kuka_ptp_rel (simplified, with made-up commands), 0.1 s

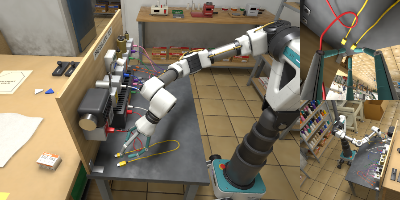R joints 67 6 -69 75 -141 72 130, 681 181 63, 52 23 -82, -40 92 0, 32, tips 0 -22 200, 19 11 200, -19 11 200. Torso joints 353. Base. Camera 561 629 740, 3 -77 -64, -100 -4 1

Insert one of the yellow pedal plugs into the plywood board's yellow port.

PTP_REL {A1 -0.09, A2 0.51, A3 0.14, A4 -0.13, A5 0.25, A6 -0.39, A7 -0.57}
GRIP(32.1)
